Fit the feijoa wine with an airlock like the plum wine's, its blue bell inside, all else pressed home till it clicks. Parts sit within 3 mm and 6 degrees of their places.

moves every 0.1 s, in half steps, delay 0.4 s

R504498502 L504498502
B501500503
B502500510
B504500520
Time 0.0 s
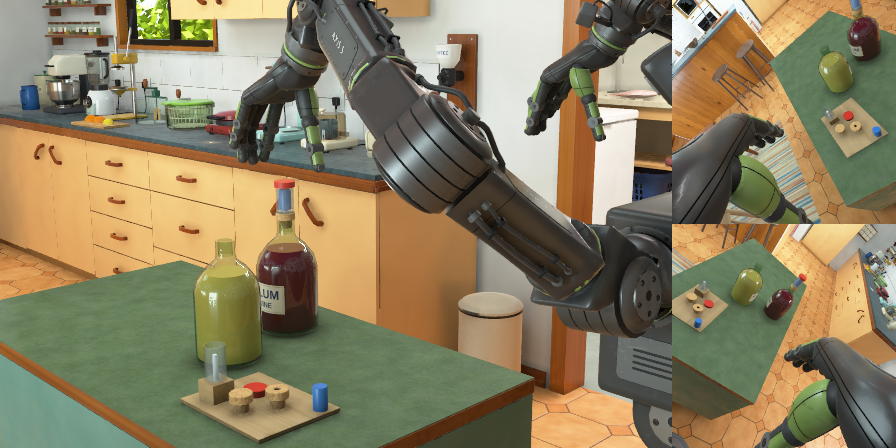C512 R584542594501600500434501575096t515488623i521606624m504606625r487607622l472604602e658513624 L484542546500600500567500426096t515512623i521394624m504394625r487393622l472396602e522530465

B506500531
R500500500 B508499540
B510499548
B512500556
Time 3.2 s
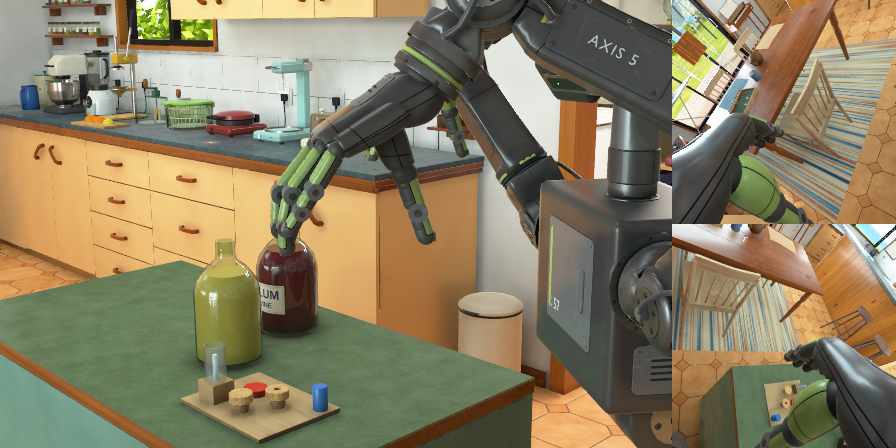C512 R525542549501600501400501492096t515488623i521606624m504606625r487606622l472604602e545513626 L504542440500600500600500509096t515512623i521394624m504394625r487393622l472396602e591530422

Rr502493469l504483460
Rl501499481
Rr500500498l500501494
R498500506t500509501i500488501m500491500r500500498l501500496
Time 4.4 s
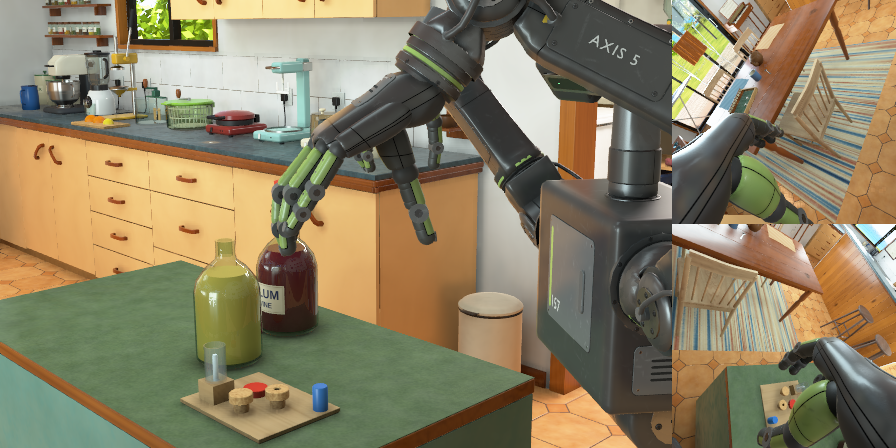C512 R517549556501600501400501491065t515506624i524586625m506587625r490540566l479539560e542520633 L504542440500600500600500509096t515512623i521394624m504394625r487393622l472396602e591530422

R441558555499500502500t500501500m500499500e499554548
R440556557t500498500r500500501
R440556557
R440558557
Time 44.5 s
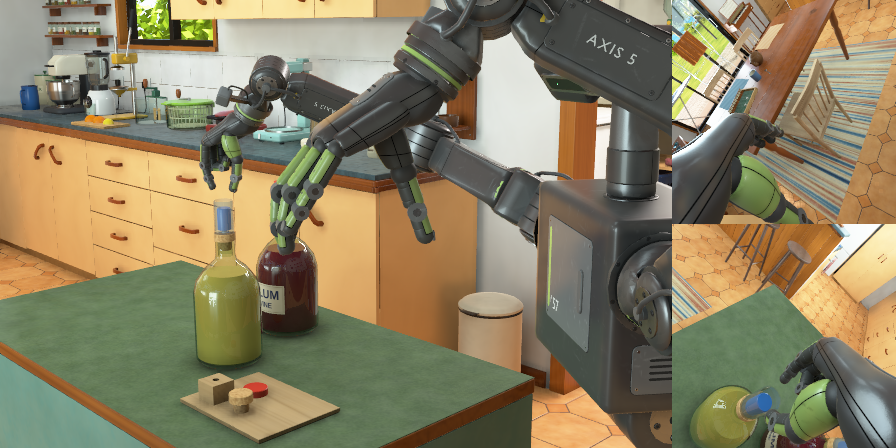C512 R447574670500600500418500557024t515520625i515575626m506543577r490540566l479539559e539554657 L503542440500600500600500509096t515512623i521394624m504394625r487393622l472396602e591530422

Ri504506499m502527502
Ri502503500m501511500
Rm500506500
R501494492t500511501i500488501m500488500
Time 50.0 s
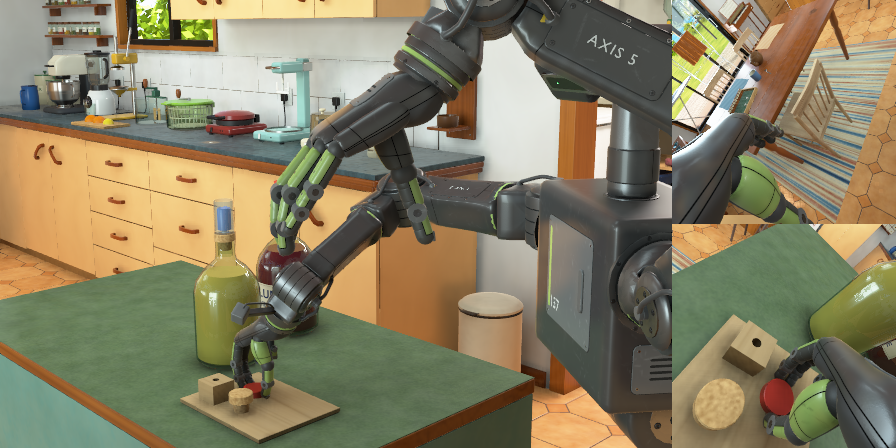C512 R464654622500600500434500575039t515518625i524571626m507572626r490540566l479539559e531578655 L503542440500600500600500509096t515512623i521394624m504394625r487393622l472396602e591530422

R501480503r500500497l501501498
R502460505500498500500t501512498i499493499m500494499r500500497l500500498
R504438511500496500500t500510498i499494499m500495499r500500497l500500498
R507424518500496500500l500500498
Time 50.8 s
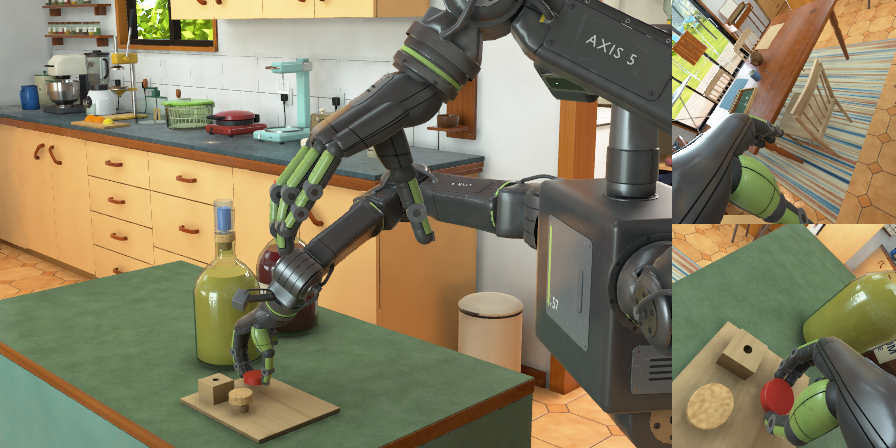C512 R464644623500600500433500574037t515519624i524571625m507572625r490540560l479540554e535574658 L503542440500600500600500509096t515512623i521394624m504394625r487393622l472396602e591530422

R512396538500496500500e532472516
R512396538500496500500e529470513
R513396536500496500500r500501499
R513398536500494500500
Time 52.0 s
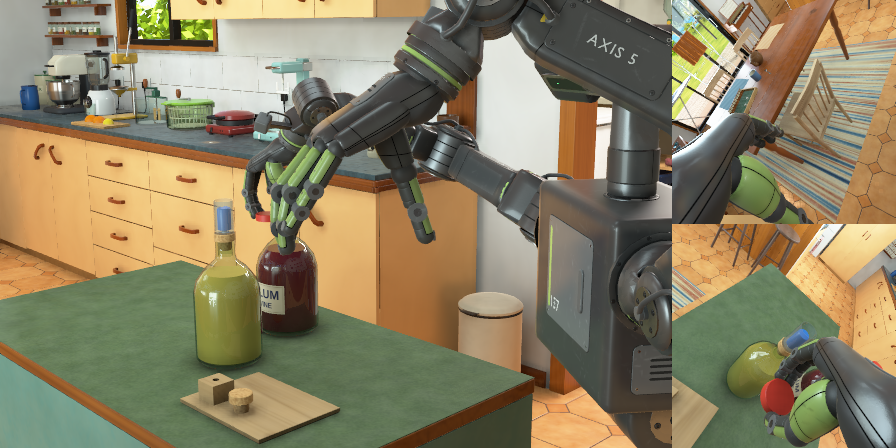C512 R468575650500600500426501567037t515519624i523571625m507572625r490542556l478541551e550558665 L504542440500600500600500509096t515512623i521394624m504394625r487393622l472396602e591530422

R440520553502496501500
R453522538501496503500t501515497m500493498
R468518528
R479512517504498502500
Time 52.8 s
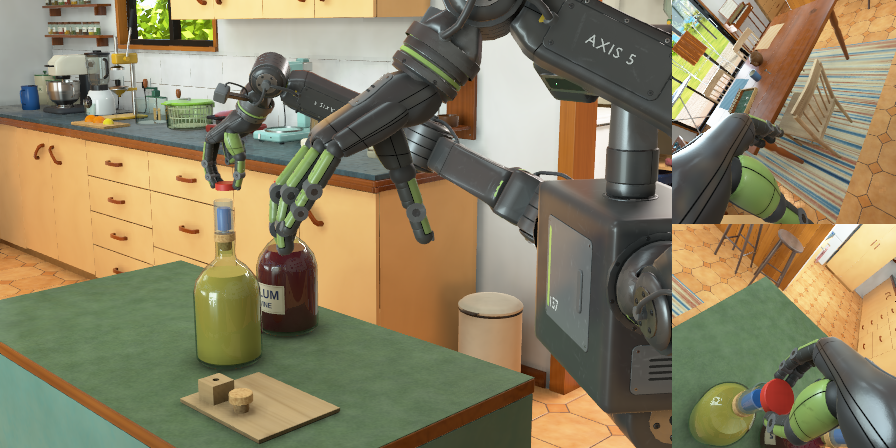C512 R447574672501600499422501563036t516520624i524571626m506571625r490543556l478541551e537554656 L503542440500600500600500509096t515512623i521394624m504394625r487393622l472396602e591530422

hold
R503498499t500511498i499495499
R504498495
R503500493
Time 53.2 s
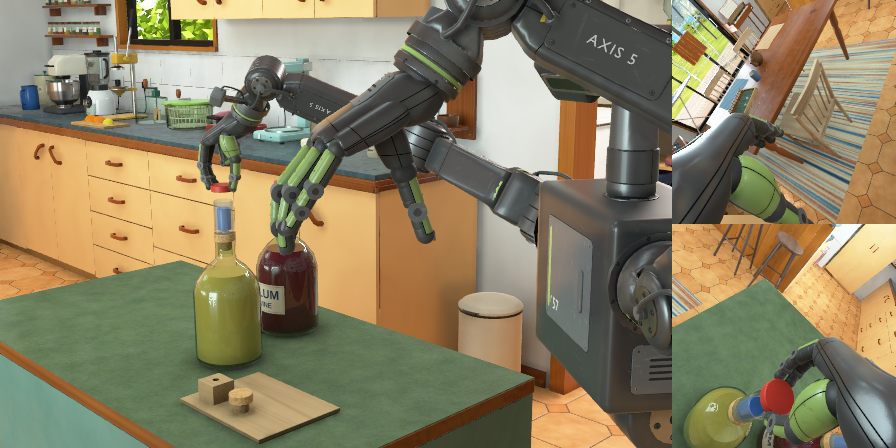C512 R446574673500600500422500562037t515519624i524571625m506571625r490543556l478541551e537554656 L504542440500600500600500509096t515512623i521394624m504394625r487393622l472396602e591530422

R504500491
R504500491
R503500493
R503500493
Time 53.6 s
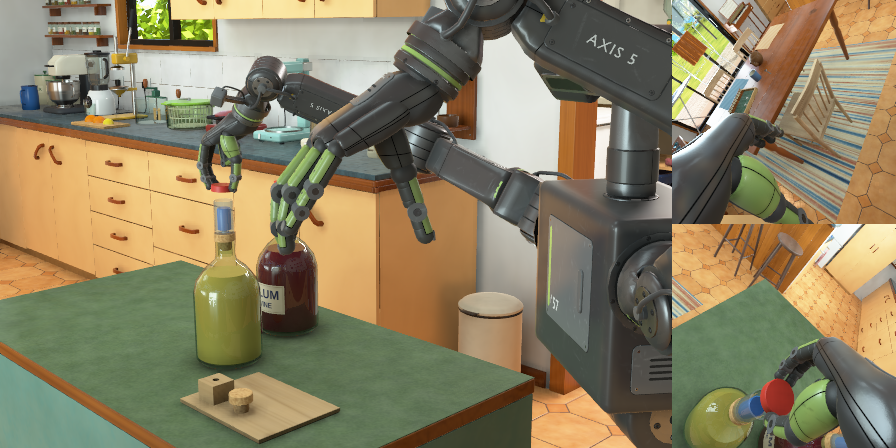C512 R447574672500600500422500562037t515519624i524571625m506571625r490543556l478541551e538555657 L503542440500600500600500509096t515512623i521394624m504394625r487393622l472396602e591530422

R503500493
R502500494
R503502497
R503504499501500503500
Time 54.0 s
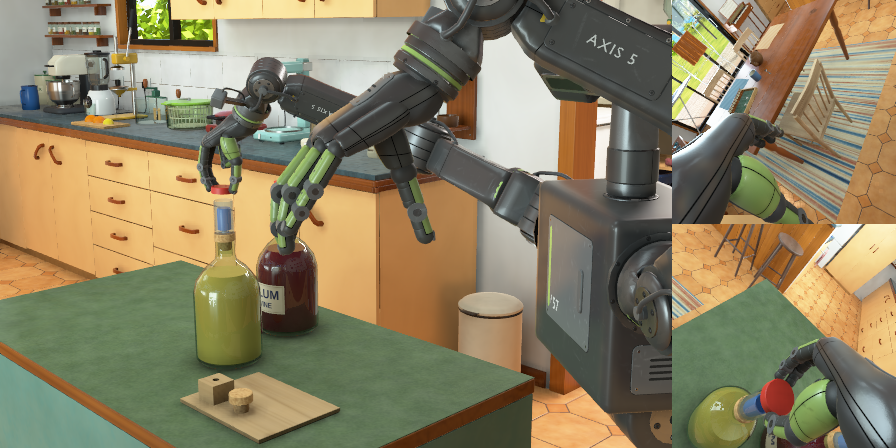C512 R447575670500600500422500562037t515519624i524571625m506571625r490543556l478541551e538555657 L503542440500600500600500509096t515512623i521394624m504394625r487393622l472396602e591530422

R503506499
R503506499500500500500
R503504499
R503504499e502496501
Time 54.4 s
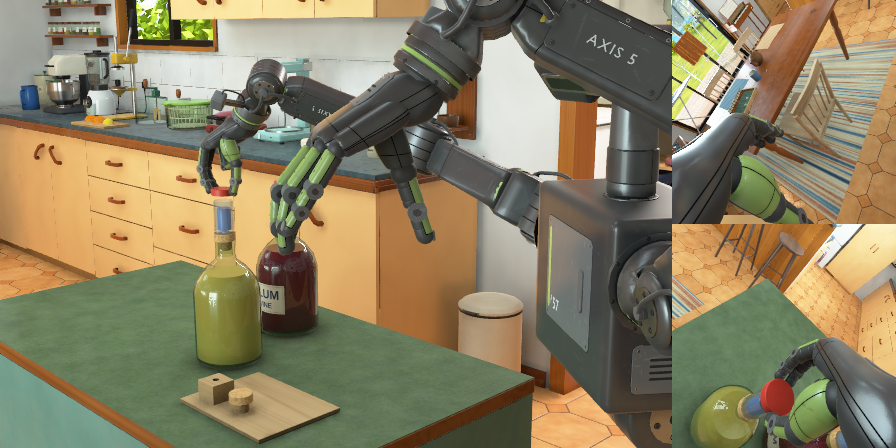C512 R447576670500600500422500562037t515519624i524571625m506571625r490543556l478541551e539556658 L503542440500600500600500509096t515512623i521394624m504394625r487393622l472396602e591530422

R503504499
R503502499
R503506499
R502506501
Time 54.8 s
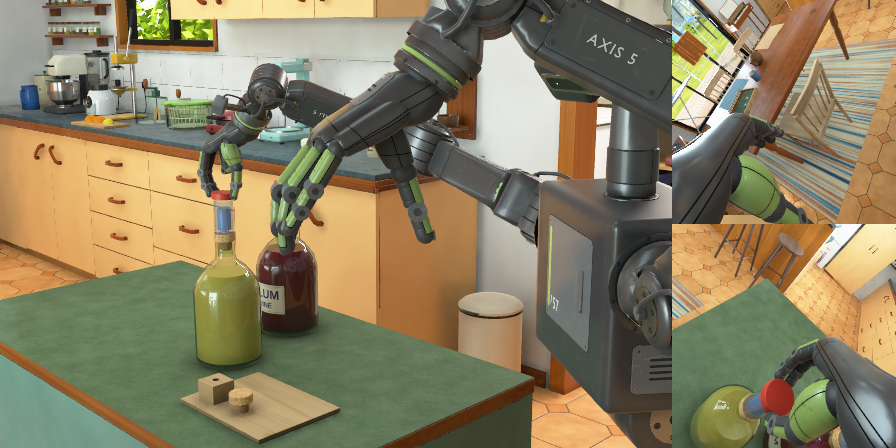C512 R447578670499600500422499562037t515519624i524571625m506571625r490543556l478541551e539556658 L503542440500600500600500509096t515512623i521394624m504394625r487393622l472396602e591530422

R502506501
R503506499
R503502499
hold
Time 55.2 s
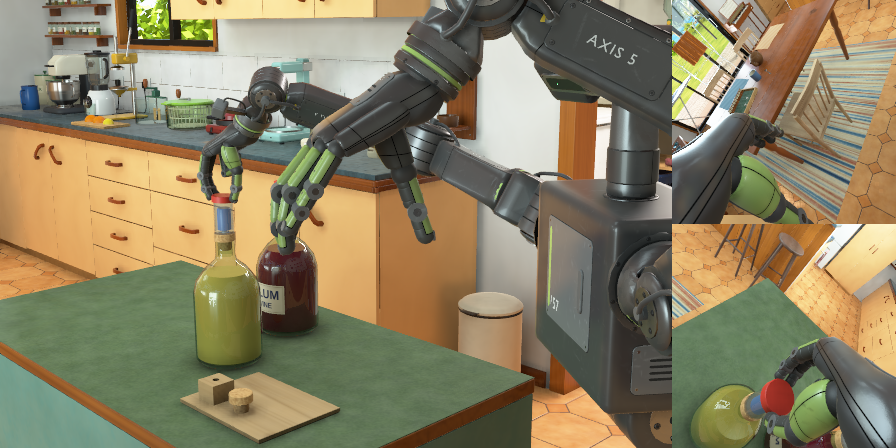C512 R447579670499600500422499562037t515519624i524571625m506571625r490543556l478541551e540556659 L504542440500600500600500509096t515512623i521394624m504394625r487393622l472396602e591530422

Rt500513498i499494500m500494499
Rt500515497i499493499m500493498
Rt501519496i499490498m500491497r500500501
R502504501t503532490i498484495m500485494l500500501
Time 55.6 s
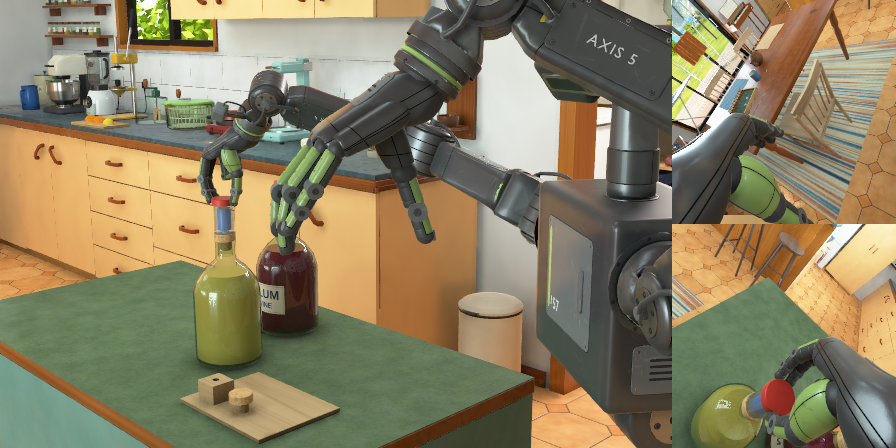C512 R447580670499600500422499562037t515519624i524571625m506571625r490543556l478541551e540557659 L504542440500600500600500509096t515512623i521394624m504394625r487393622l472396602e591530422

R502508501t505541484i498479493m500480492
R502512501t505542484i498480494
R502518501m499480493r500500499l500500499
R502522501i497480494
R502526501
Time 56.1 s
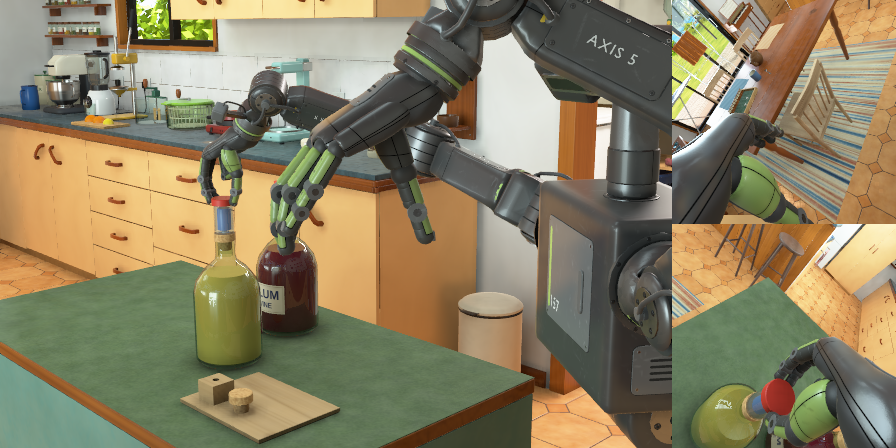C512 R447581669499600500422499562035t514520624i523570625m506571624r490543557l478541552e540557659 L504542440500600500600500509096t515512623i521394624m504394625r487393622l472396602e591530422

R501526503
hold
hold
R500530504t506545480i497476492m499477491
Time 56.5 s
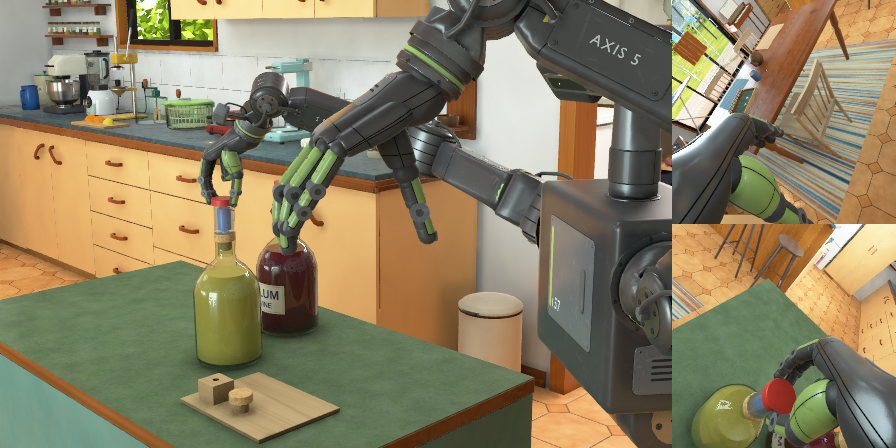C512 R447581669498600500422498562034t514521624i524570625m507571624r490543556l478541551e540557659 L504542440500600500600500509096t515512623i521394624m504394625r487393622l472396602e591530422

R500534504t507547479i497475492m499476491
R500536504i497475491
R500538504
hold
hold
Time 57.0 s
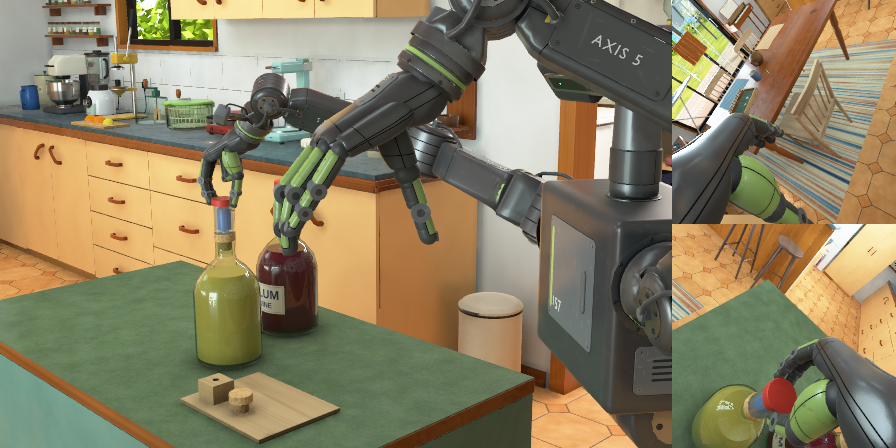C512 R447581669497600501422498562034t514522624i525570625m507572624r490543556l478541551e540558659 L504542440500600500600500509096t515512623i521394624m504394625r487393622l472396602e591530422

hold
R499522506t505540484i495480494m498479493
R499510506t504533489i495484496m499482495
R499502506t504528491i496486496m499485495
R502496505t503525493i497488497m500486496
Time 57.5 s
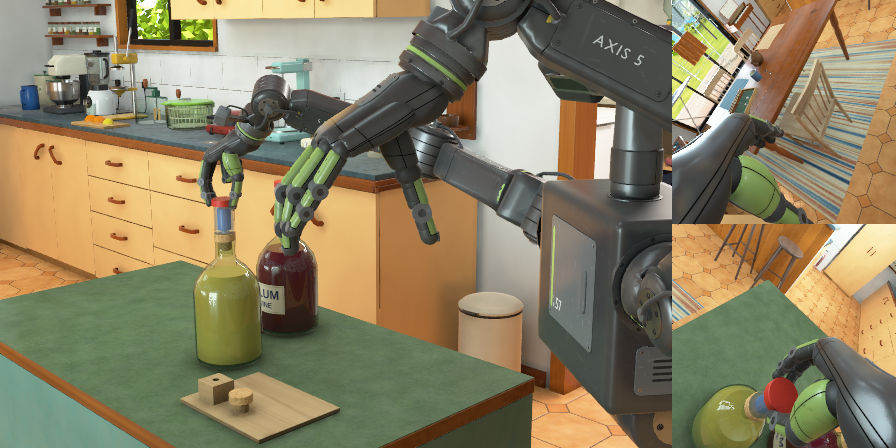C512 R447582669497600501422497562033t514522624i527569625m507572625r490543556l478541551e540558660 L504542440500600501600500509096t515512623i521394624m504394625r487393622l472396602e591530422

R502492505t503523494i498489497m500488496
R502492505t502517496i498492498m500492498
R503492503
Rt501518496
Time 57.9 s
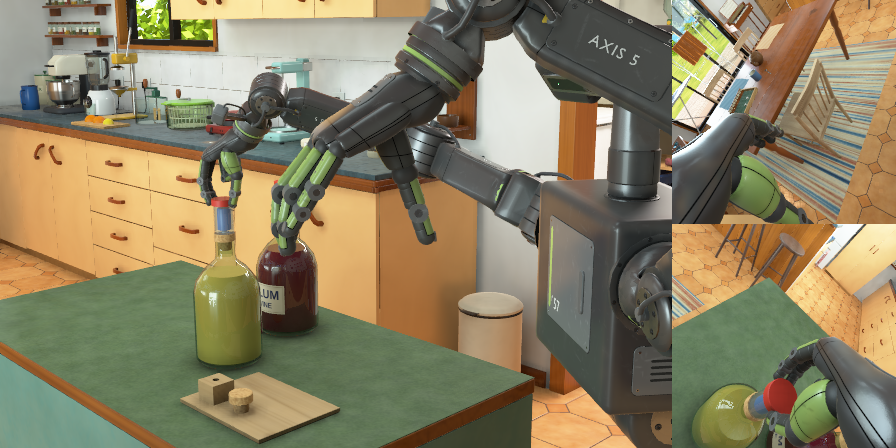C512 R447581669499600500422499562034t514521624i525569625m506572625r490543556l478541551e540557659 L503542440500600500600500509096t515512623i521394624m504394625r487393622l472396602e591530422

hold
hold
R503494503t500509498i499496499m500496499
Rt500501500i501500500m500500501
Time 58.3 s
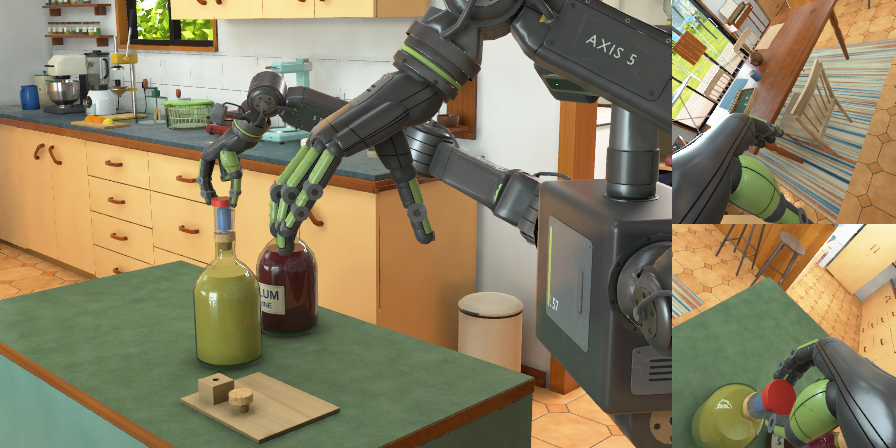C512 R446581669500600500422500562036t515519624i525569625m506571625r490543556l478541551e539557659 L503542440500600500600500509096t515512623i521394624m504394625r487393622l472396602e591530422

Rt500498500i500502500m500502500
R503492503t500497500i500504500m500504500
R504482502t500491500i499512500m500510500r500499502l500499501
R505474498t500489500i499513500m500511500r500497503l501497503
R515464496t500493500r500498506l501498505
R529458493t500499500r500499504
R555458489
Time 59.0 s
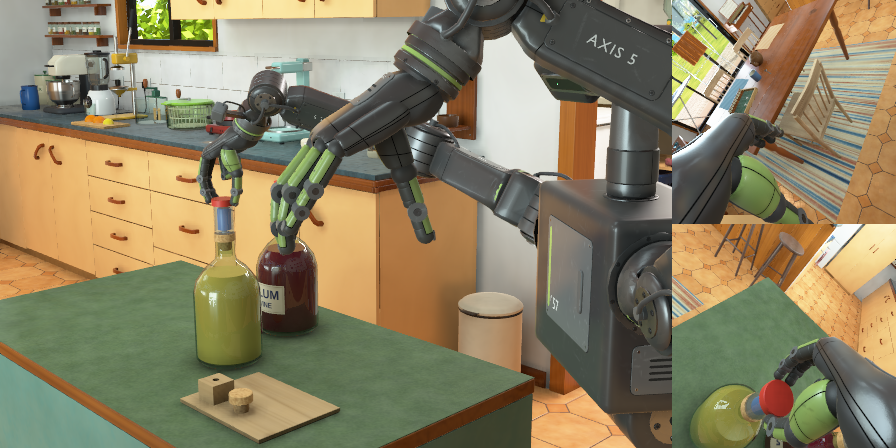C512 R447578670499600500422499562051t515512624i525578625m506579626r490542557l478541551e539556658 L504542440500600500600500509096t515512623i521394624m504394625r487393622l472396602e591530422

R574464486r500500502l500500502
R583472486
R581478485r500500502
R569484486r500500502l501500502
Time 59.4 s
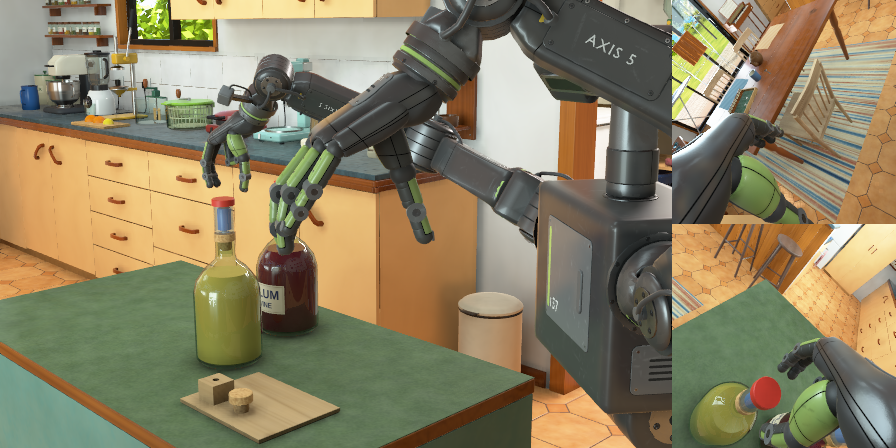C512 R455570668499600500422499562060t515509624i524584625m506584625r490540562l478539556e543555660 L503542440500600500600500509096t515512623i521394624m504394625r487393622l472396602e591530422

R556488487r500500502
R541492491r500500502
R527494494l500500501
R514496497
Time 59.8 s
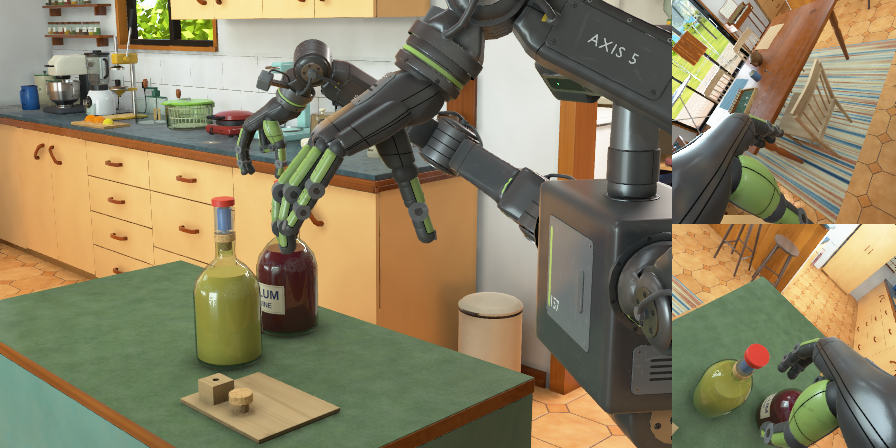C512 R470566666499600501422499563060t515509624i524584625m506584625r490540564l478539558e554558667 L504542440500600500600500509096t515512623i521394624m504394625r487393622l472396602e591530422

hold
hold
hold
R503498499
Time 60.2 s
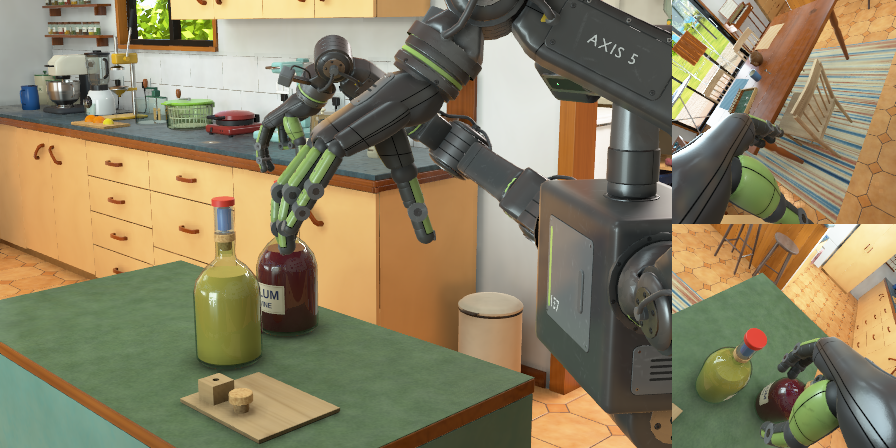C512 R476565664499600500422499563060t515509624i524584625m506584625r490540566l479539559e557559669 L504542440500600500600500509096t515512623i521394624m504394625r487393622l472396602e591530422

hold
hold
hold
hold
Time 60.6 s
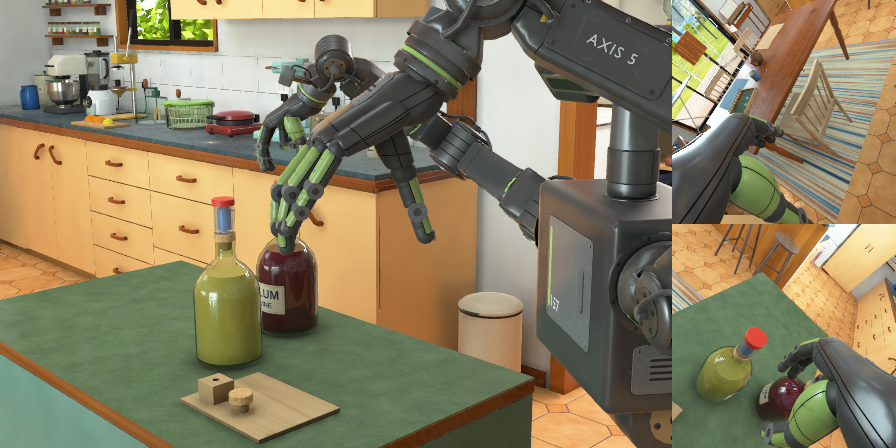C512 R476565664499600500422499563060t515509624i524584625m506584625r490540566l479539559e557559669 L504542440500600500600500509096t515512623i521394624m504394625r487393622l472396602e591530422

hold
hold
hold
hold
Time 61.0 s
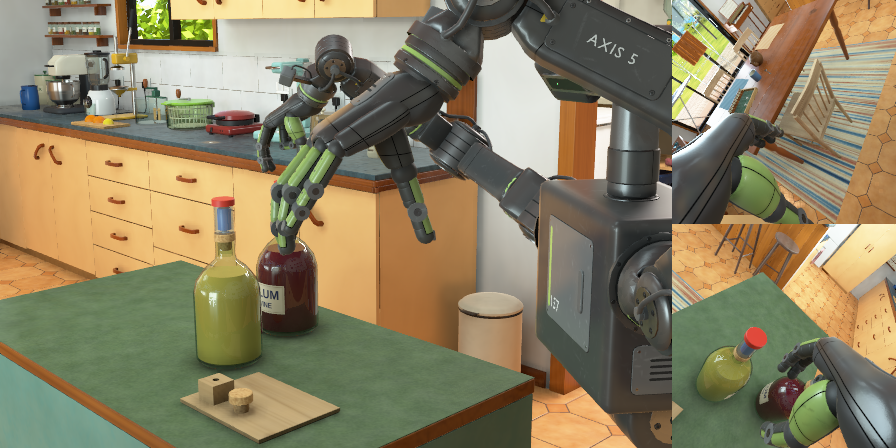C512 R476565664499600500422499562060t515509624i524584625m506584625r490540566l479539559e557559669 L504542440500600500600500509096t515512623i521394624m504394625r487393622l472396602e591530422

done
